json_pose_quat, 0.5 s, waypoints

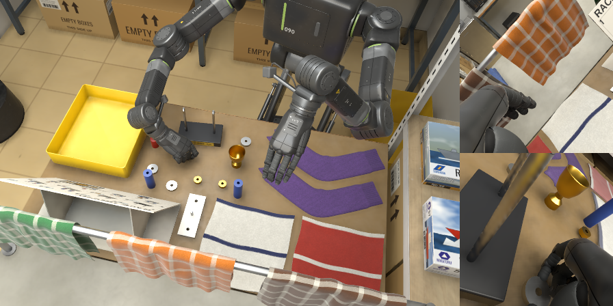R 531 -191 -4, 0 0 -100, -17 98 0, 17, tips 18 24 106, 17 68 108, 7 44 69, -10 40 61, -21 39 55. L 584 156 342, 0 0 -100, -100 0 0, 96, tips 15 12 123, 21 -106 124, 4 -106 125, -13 -107 122, -28 -104 102. Base. Camera 1099 304 1173, -47 -26 -84, -50 87 1
{"right": {"position": [0.531, -0.191, -0.004], "rotation": [0.001, 0.087, -0.996, -0.001], "gripper": 0.017, "thumb": [0.018, 0.024, 0.106], "index": [0.017, 0.068, 0.108], "middle": [0.007, 0.044, 0.069], "ring": [-0.010, 0.040, 0.061], "little": [-0.021, 0.039, 0.055]}, "left": {"position": [0.584, 0.156, 0.342], "rotation": [0.001, -0.707, 0.707, 0.001], "gripper": 0.096, "thumb": [0.015, 0.012, 0.123], "index": [0.021, -0.106, 0.124], "middle": [0.004, -0.106, 0.125], "ring": [-0.013, -0.107, 0.122], "little": [-0.028, -0.104, 0.102]}, "base": [0.000, 0.000, 0.000]}

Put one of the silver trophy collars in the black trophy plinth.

{"right": {"position": [0.531, -0.191, 0.004], "gripper": 0.002, "thumb": [0.018, 0.027, 0.105], "index": [0.018, 0.064, 0.106], "middle": [0.007, 0.044, 0.064], "ring": [-0.010, 0.041, 0.058], "little": [-0.021, 0.040, 0.053]}}
